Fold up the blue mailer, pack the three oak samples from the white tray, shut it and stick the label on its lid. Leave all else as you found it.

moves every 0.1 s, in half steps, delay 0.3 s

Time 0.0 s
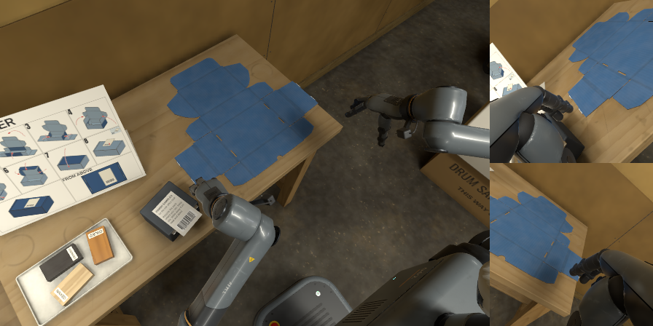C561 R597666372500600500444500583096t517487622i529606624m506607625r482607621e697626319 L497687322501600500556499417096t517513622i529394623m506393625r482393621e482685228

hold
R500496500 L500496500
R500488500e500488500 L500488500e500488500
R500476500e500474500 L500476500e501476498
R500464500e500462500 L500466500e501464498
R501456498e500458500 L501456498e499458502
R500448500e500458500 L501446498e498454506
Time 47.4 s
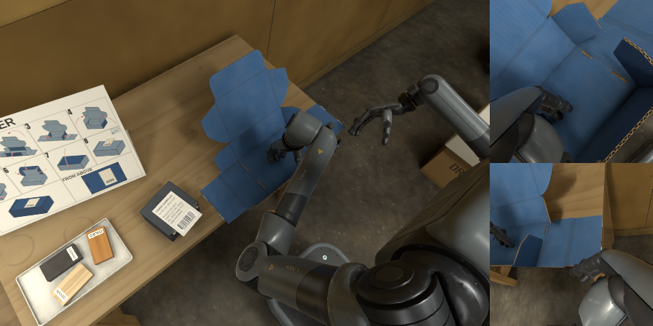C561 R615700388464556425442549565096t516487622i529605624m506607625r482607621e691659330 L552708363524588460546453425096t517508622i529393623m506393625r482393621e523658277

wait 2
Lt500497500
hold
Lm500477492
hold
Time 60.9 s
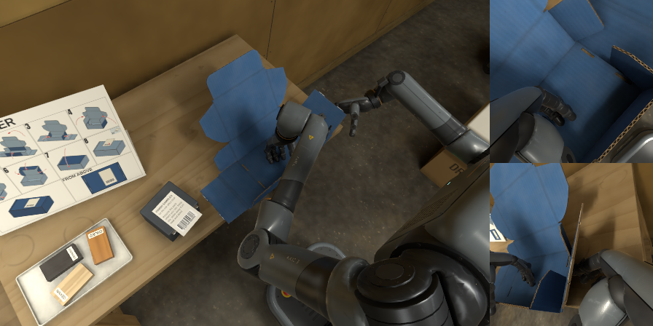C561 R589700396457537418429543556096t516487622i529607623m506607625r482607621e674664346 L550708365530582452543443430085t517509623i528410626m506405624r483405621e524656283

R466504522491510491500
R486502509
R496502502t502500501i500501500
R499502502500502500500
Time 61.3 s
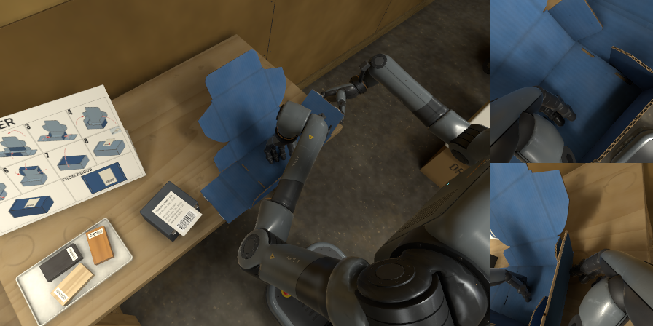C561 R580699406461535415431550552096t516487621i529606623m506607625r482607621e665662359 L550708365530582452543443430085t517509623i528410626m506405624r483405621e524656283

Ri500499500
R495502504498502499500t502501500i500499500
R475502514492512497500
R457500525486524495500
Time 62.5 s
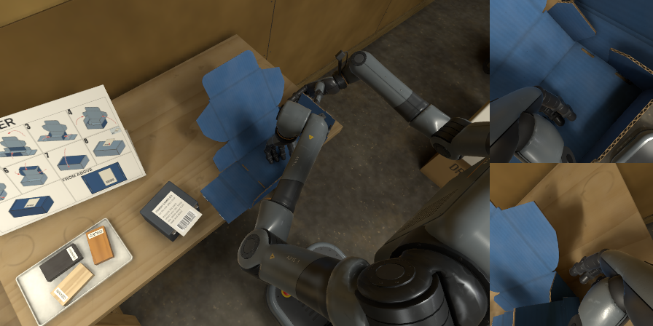C561 R561698415442523422450566557096t517487622i529606623m506607625r482606621e652661363 L550708365530582452543443430085t516509623i528410626m506405624r483405621e524656283

R461502492498466503500
R468502486498468503500
R486500478501488506500
R510500470507508508500
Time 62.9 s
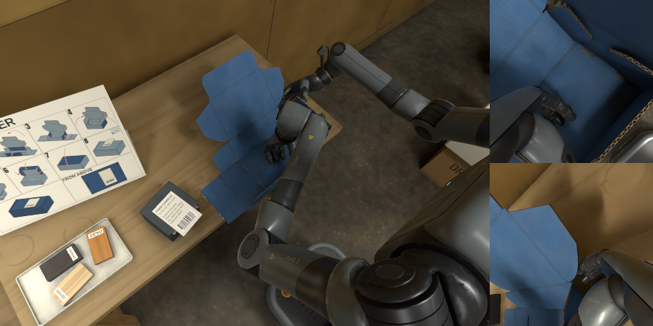C561 R551698415454517413442569544096t518490622i529606623m506607625r482606621e638654373 L550708365530582452543443430085t516509623i528410626m506405624r483405621e524656283

R524500460509518511500
R524496460508522513500t499501500
R517498463509524514500
R512498467511526515500
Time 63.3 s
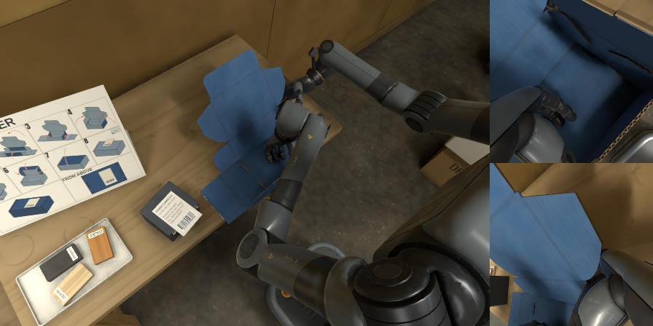C561 R549697410463516409435565538096t518492622i529606623m506607625r482606621e634653373 L550709366530582451542443430084t517509623i527410626m506405624r483405621e524656283

R508500476507518510500r500499501
R501500488502508504500
R498502496r500496502
R497504498r501495502
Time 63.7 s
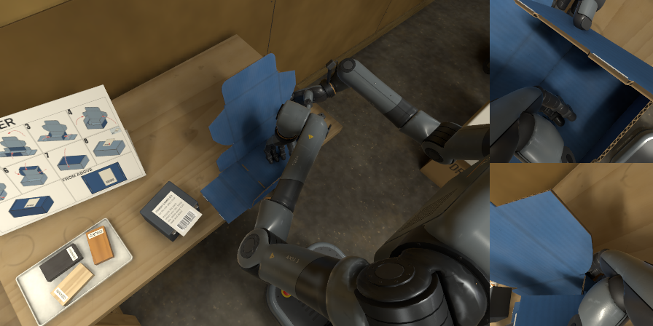C561 R553696403447518417436555554096t518492622i529606623m506607625r482609620e649665358 L550708366530582451543443430084t516508623i527410626m506405624r483405621e524656284

Rt499501501r501494502
hold
Rt498501500r501493502
hold
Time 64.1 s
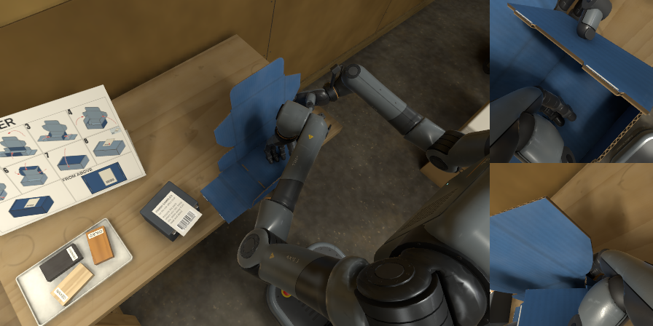C561 R553696402444518419436553556096t518492622i529606623m506607625r482610620e651666355 L550708366530582451543443430084t516508623i527410626m506405624r483405621e524656283

Rr501493502
Rr501493502
Rr501493502
Rr501493502
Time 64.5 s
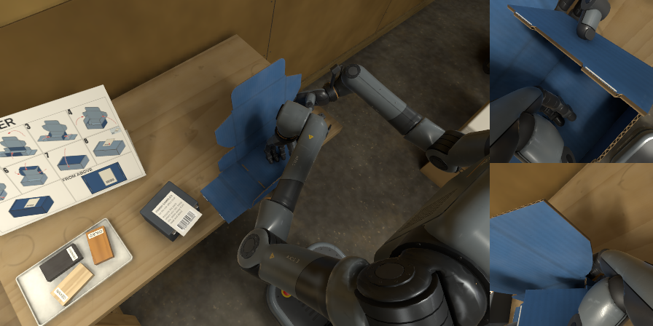C561 R553696402444518419436553556096t518492622i529606623m506607625r482609620e651666355 L550708365530582451543443430084t516508623i527410626m506405624r483405621e524656283

hold
Rr501493502
hold
hold
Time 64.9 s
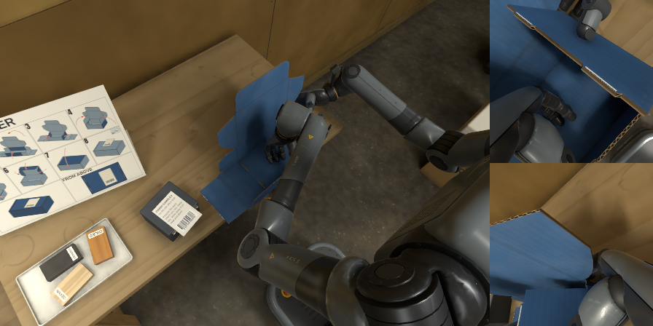C561 R553696402444518419436553556096t518492622i529606623m506607625r482608621e651666355 L550708365530582451543443430084t516508623i527410626m506405624r483405621e524656283

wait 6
R498506489508510506500r501493502
R497510480519520511500
R500516476525524513500
R500518476524524515500
R500524480524522518500r500496501e525512439
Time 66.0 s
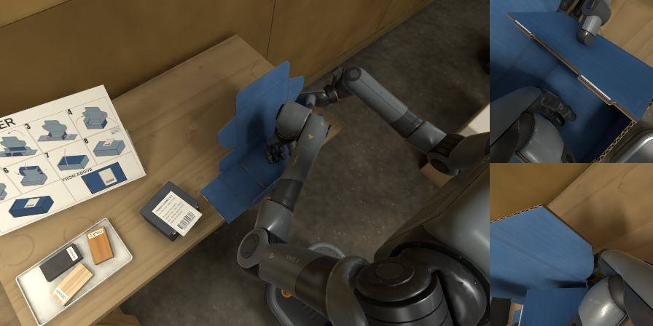C561 R553697401439520423438548562096t518492622i529606623m506607625r482606622e652667353 L550709366530582451543443430084t516509623i527410626m506405624r483405621e524656283

R499530484524518518500e528506458 L496510495
R498524493515510511500t498501500r500499500e517502480 L495476489506506505500t501494501i501492499m500493500r500497500
R494512501r500501500 L493438485517512510500t501501500i501490499m500491501r499492501
Rr500502499 L494424488526522509500t500508498i501490498m500492500r499492500
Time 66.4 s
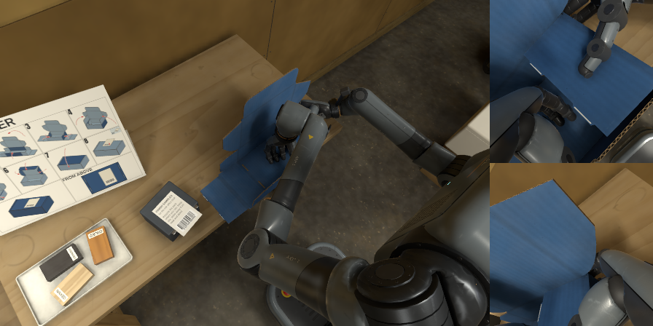C561 R552700397426525438444527578096t518492622i529606623m506607625r482602622e657671339 L550708365530582451543443430084t516508623i528410626m506405624r483405621e524656283

Rt497502501r500504499 L492438487527530507500t500509498i501493498r499493500
Rr500504499 L493458490527538507500r500495500
R502502501 L490472493528544506500r500497500
Rt497502500 L486480495529546504500i500499500e462482450
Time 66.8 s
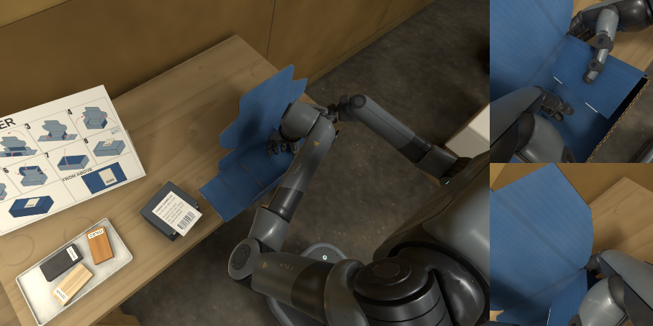C561 R551702397423525441445523580096t518491622i529606623m506607625r482604622e659671337 L549697363520590461537456418096t517510623i529397624m506394625r482397621e520656278

Ri500499500 L485482497529544504500
Rt497501500i500498501 L483486500532544504500
Ri500497501 L483490503533544499500
Ri500496501 L481502506534542495500
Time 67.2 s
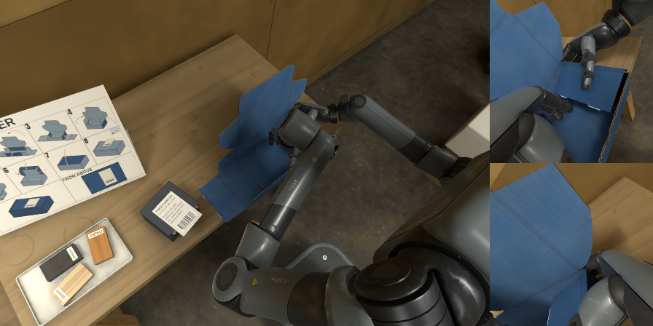C561 R551702397423525441445523580096t518492622i529606623m506607625r482607621e659671337 L546691362505597477509477403096t517513622i529394623m506393625r482393621e513653268

Rt496501500i500495501 L477514508535538489500
Ri500496501 L476520510537536483500
Ri499495502 L477524511539536481500
Ri499494502 L481524513535532483500
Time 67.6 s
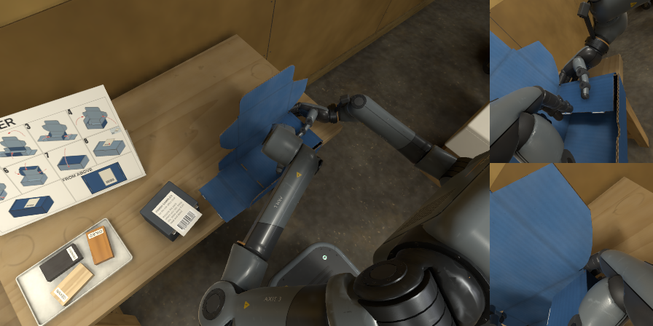C561 R551702397423525441445523581096t518491622i529602624m506607625r482607621e659671337 L542690364503600501477502403096t517513622i529394623m506393625r482393621e507649257

Ri500496501 L479522515532528484500
Ri500498500 L480520517529528484500e485482514
L481518519529528484500e516522519
L487514521529526487500e540552519
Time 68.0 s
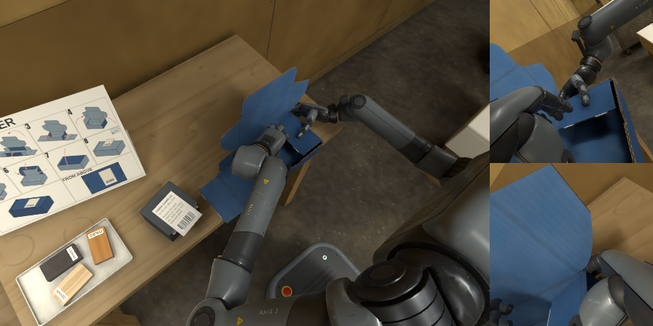C561 R551702397423525441446523581095t517491622i528598626m506607625r482607621e659671337 L538694367518595525456531416096t517513622i529394623m506393625r482393621e503644249

Ri500499501 L493508512520518490500
L499502504
Ri500499500
Ri500500499
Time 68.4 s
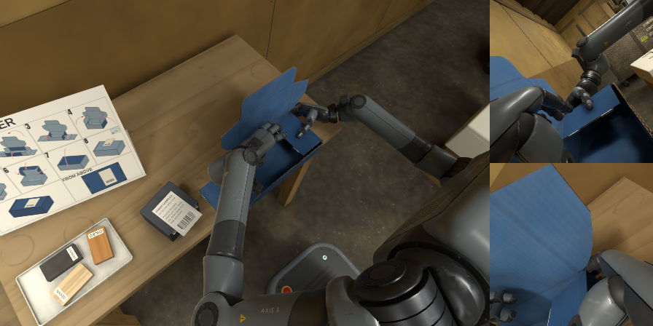C561 R551702397423525441446523581095t517491622i528597626m506607625r482607621e659671337 L535698372533586540446552434096t517513622i529394623m506393625r482393621e505646252

Ri500502499
hold
Ri500500501
Rt497501500
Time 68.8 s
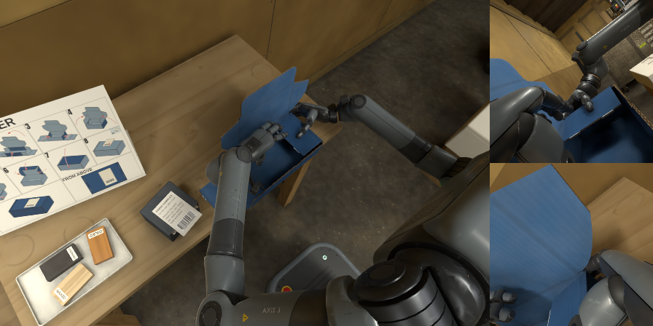C561 R551702397423525441446523581095t517491622i528597625m506607625r482607621e659671337 L535698372535585540445553435096t517513622i529394623m506393625r482393621e506648253

Ri500499500
hold
Ri500501499
Ri500502499
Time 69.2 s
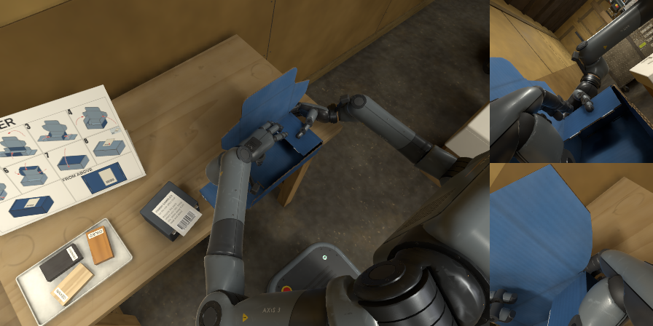C561 R551702397423525441446523581096t517491622i528600625m506607625r482607621e659671337 L535698372535585540445553435096t517513622i529394623m506393625r482393621e506648253

Ri500501500
Ri500498501
hold
Rt498501500i500499500
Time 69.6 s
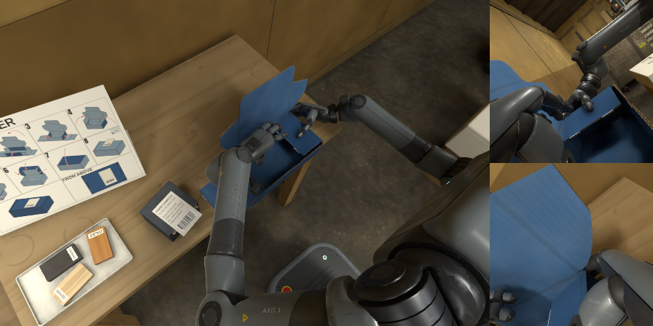C561 R551702397423525441445523581096t517491622i528600625m506607625r482607621e659671337 L535698372535585540445553435096t517513622i529394623m506393625r482393621e506648253

hold
hold
Ri500499501
Ri500499500
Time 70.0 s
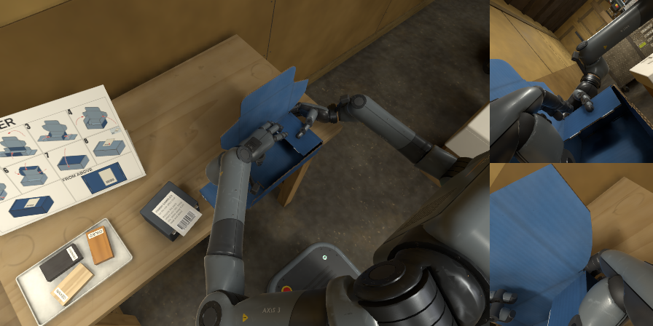C561 R551702397423525441445523581096t517491622i528599625m506607625r482607621e659671337 L535698372535585540445553435096t517513622i529394623m506393625r482393621e506648253

Ri500498500
Ri500498500
Ri500502499
Ri501505498
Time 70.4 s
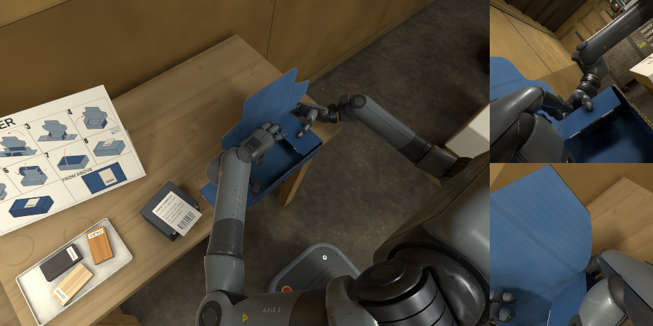C561 R551702397423525441446523581096t518491622i528599626m506607625r482607621e659671337 L535698372535585540445553435096t517513622i529394623m506393625r482393621e506648253

Rt497502500i501507498
Ri501508497
Ri501508497
Ri501507497
hold
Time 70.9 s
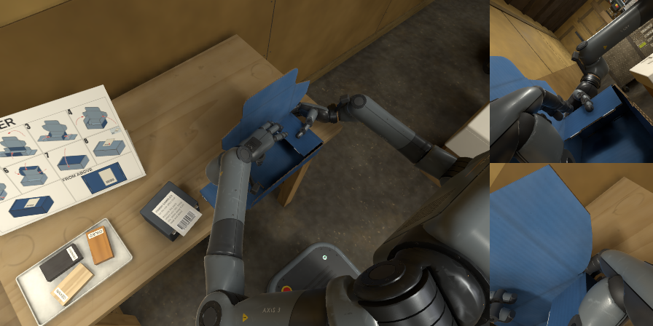C561 R551702397423525441445523581096t518491622i529601625m506607625r482607621e659671337 L535698372535585540445553435096t517513622i529394623m506393625r482393621e506648253

Ri501506497
hold
Ri501506498
Rt496501500
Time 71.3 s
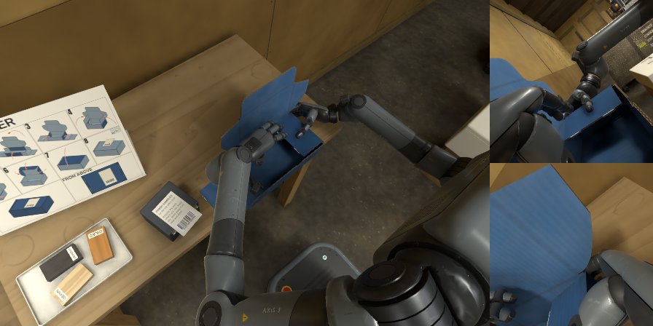C561 R551702397423525441445523581096t518492622i529604624m506607625r482607621e659671337 L535698372535585540445553435096t517513622i529394623m506393625r482393621e506648253

Ri500504499
hold
Ri500499500
Ri500498501
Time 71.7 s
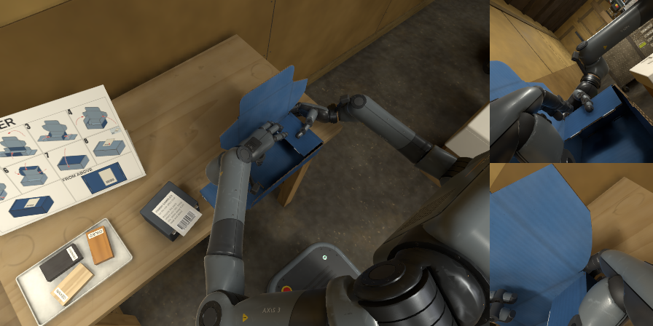C561 R551702397423525441445523581096t518492622i529609622m506607625r482607621e659671337 L535698372535585540445553435096t517513622i529394623m506393625r482393621e506648253

Ri500497501
hold
Ri500498501
hold
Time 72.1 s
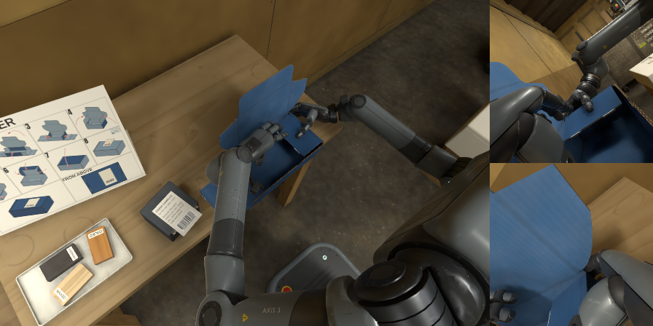C561 R551702397423525441445523581096t517492622i529608622m506607625r482607621e659671337 L535698372535585540445553435096t517513622i529394623m506393625r482393621e506648253

hold
hold
hold
hold
hold
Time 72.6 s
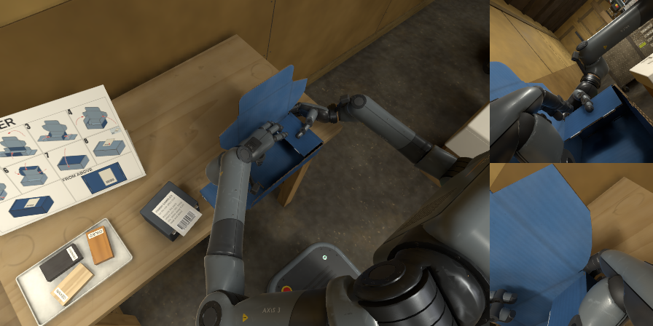C561 R551702397423525441445523581096t517492622i529606623m506607625r482607621e659671337 L535698372535585540445553435096t517513622i529394623m506393625r482393621e506648253

Rt497501499
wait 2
Rt497501501
L511504508505502496500
L531514525513508489500
R508502503501508498500t498502500 L541524535515512486500
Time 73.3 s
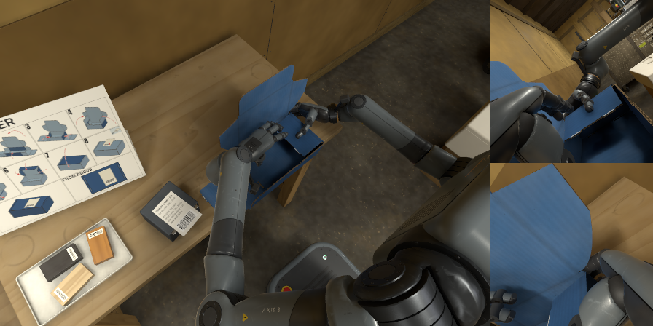C561 R551702397423525441446523581096t517492622i529606623m506607625r482607621e659671337 L535698372535585540445553435096t517513622i529394623m506393625r482393621e506648253

R521498508500522497500t498501499 L538528533514510488500
R533496509499532494500e535500452 L528530523511506491500
R535496503499536492500e534498446 L514530508
R531498495499536492500e524498440 L504526501
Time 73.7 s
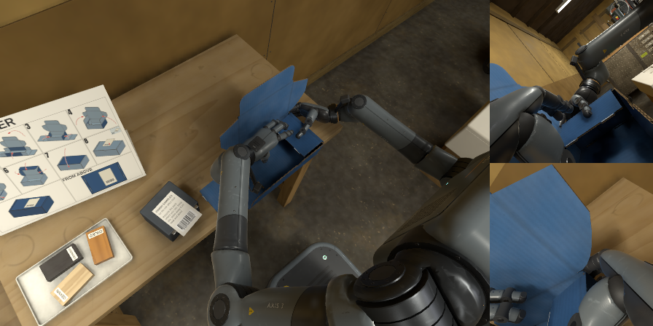C561 R552702397422525443447523582096t517492623i529606624m506607625r482607621e659671336 L540700376542579544446561442096t517513622i529394623m506393625r482393621e512654259

R526500492497534490500t498500500e508500434 L500514500500500500500
R520502490496526492500t498504501i500497501m500495500r500497500e498500442
R511502491495518494500r500495500e493500458
R508504493494512495500t500502502i500496501m500499500r500495500e496498472 Lt499503499
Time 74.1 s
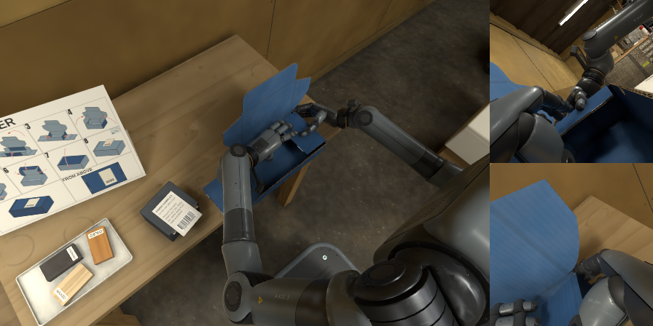C561 R558701399412530463471527592096t517492622i529606624m506607625r482608621e665671325 L545706379546575547447566447096t517512622i529394623m506393625r482393621e517658264

R506504492492508497500t500500501i500496500m500493500r500495500e499498482 Lt498504499
R505504489492506497500t501508502i500497501m500498501r500496500e502498484
R504504488492506497500t500520501i499492502m500494501r500497500e502498484 Lt497505498
R503504490492506497500t501532500i499485504m500490502e501498486 Lt496505498
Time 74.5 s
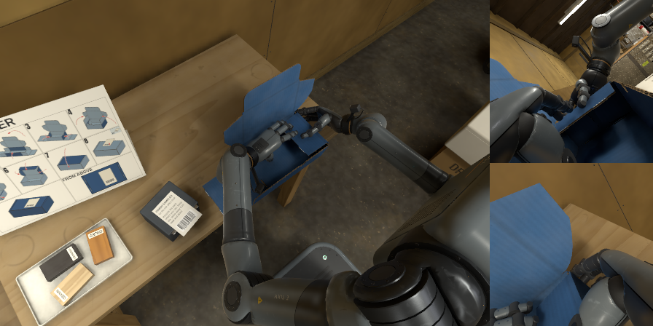C561 R561701398409533475486531594094t516494623i529603625m506607624r482603621e664671316 L544706379546576546447565446096t519510623i529394623m506393625r482393621e517657264

R502506487491506496500t501540495i498478503m500485501r500498500e502498487
R501506486491506496500i499480503e502498487 L497510500t495504498
R499508484491506496500t500525492i498477499m500479499r500496500e501498486
R496506482492504497500t499514495i499483498m500484500r500496500e501498488 L496512502500502503500t494501499
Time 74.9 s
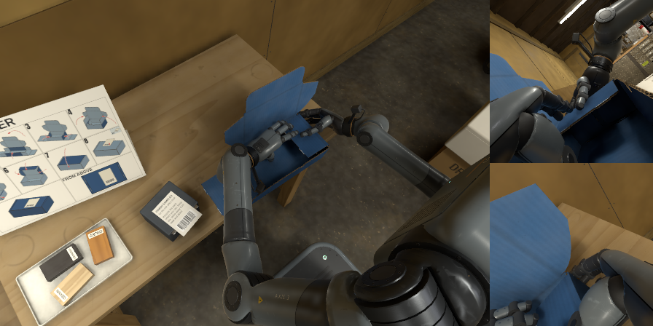C561 R562701396408534478491535593076t518510625i528599626m506606625r483599621e664670313 L545706379546576546447565446096t519512622i529394623m506393625r482393621e517657264

R496506482491502499500t497499499i499491498m500487499r500495500e503498490 L496516505494500508500
R498506486491502499500t496479502i500500498m500493499r500495500e503498492 L499518509488498513500t494499500
Rt496473502i500502499m500494500r501494500 L502520511484498515500t497499500
R499506494491494499500t496477501i500499499m500490500r501490500e522498524 L502520511482498514500t500499501r500503501
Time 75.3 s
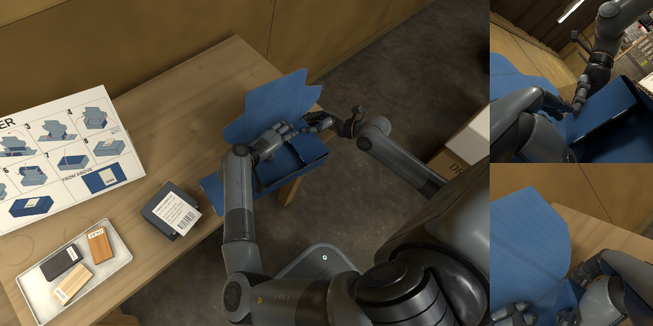C561 R563701395408535482497540592042t521532621i527586627m506595625r483596621e664670310 L545706379545577545446564446096t518516621i529394623m506393625r482392621e516657264

R502506501481482499500t496486499m500487500r501488501 L500520510481498516500t502498501
R502504507473472500500t499508500i500498500m500497500r501493501 L500522510478496516500t504498501r500503501
R505504506470470500500t501527498i499491500m500494500r500495501 L504528508475496517500t505499501
R505502504468468499500t502532496i499487500m500493500 L508534503474498518500t505501500r501507502e480474530
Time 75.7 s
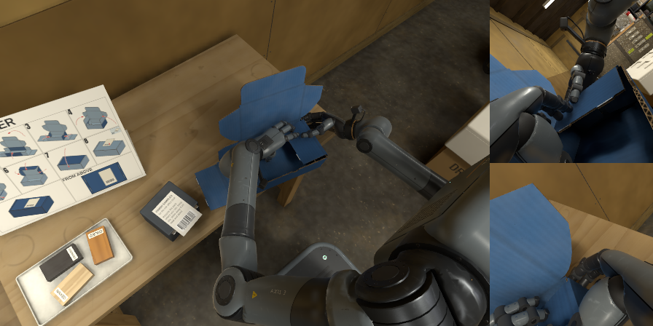C561 R563701394408535481498543590069t518508624i527590625m506596624r483594620e666670312 L545707379536585538439552441096t511515621i529393623m506393625r482391621e512653265

R505504504468468499500t502537490i498479499m500487500 L507540500471500519500t506502500i500502501r501510503
R506506502477472501500t501531490i498478499 L508544503469502519500i500503501
R506514495496480505500t499525492i498476499m500483500r501492500 L514548505467502518500t503501500
R503522490513484509500t495511497i499482499m500486500 L516548505467502518500t501500500i500503501r502521509
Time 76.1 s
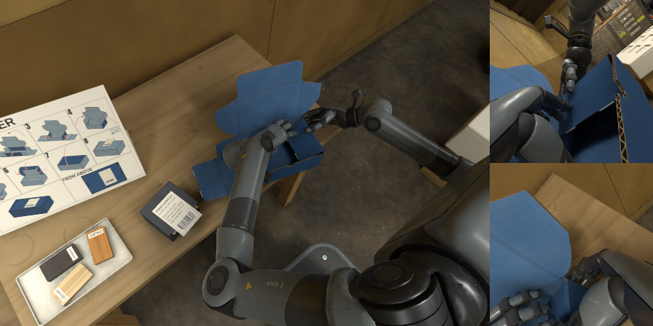C561 R565700396415531458482558580057t519520623i528590625m506598624r483594621e675667332 L544707380525592531435540435096t515512622i529392623m506393625r481384617e508648268

R501526486519486511500t493506498i499486499m500490500 L516550505465502517500t500499500r502524510
R501528486521486513500t490500500i499491500m500494501 L520554507464504516500r503528511
R502530484521486513500t488495501i500494501m500496501 L523556509462504515500i500499500r503531512
R500506510494500498500t485492502i500495501m500498501 L500506510498500499500t499497501i500501500m500504500r504536511 B500500500
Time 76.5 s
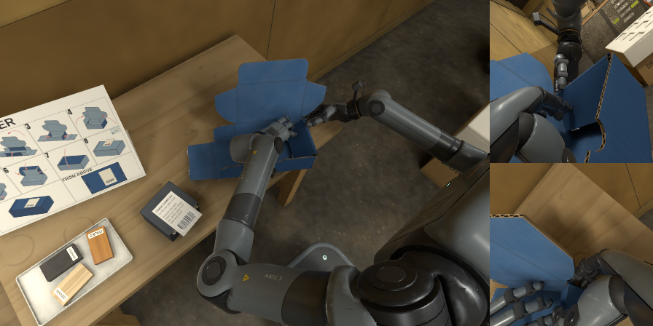C561 R567700397420529447471558576042t528532621i527587625m506594624r484586621e676665339 L544708381517595526433530433096t519513622i529396624m506393625r480376613e506645271

Rt483491502i500495500 Lr504540512
Rt492499500i500495500m500497500r500499500 Lr503531505
R496498499t497500500m500496500r500497500 Li500499500r500496499
Rt499503500 L501500496r499486498
